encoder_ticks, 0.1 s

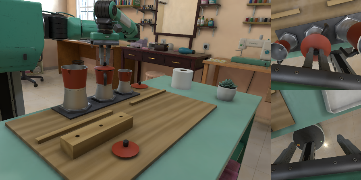R joints 108 52 -80 132 -65 100 -97, 380 -197 267, 1 0 -100, 0 -100 0, 110. L joints 84 72 -68 133 -80 103 -131, 404 316 189, 0 -1 -100, -22 -98 1, 14. Torso joints 594. Base. Camera 1099 -144 337, -69 65 -31, 67 74 6
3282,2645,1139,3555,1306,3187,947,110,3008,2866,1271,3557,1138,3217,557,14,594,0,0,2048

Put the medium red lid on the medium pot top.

3282,2644,1139,3555,1306,3187,947,110,3003,2867,1269,3559,1131,3212,556,9,594,0,0,2048
